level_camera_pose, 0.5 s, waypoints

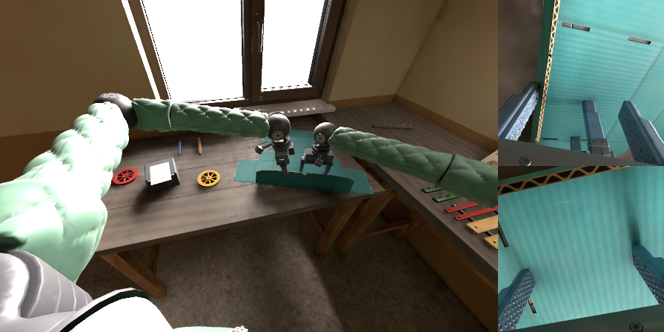R 290 593 599, 0 100 0, -99 0 11, 99. L 153 521 575, 28 95 14, 11 -17 98, 81. Base. Head 17 42. Camera 607, 0 68 74, 100 0 0
R573648400500600500401500511099 L538630394528595514511483598081 B500500500 E500500

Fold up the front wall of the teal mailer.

R573651399500600499400500510100 L538636404528595514511483598080
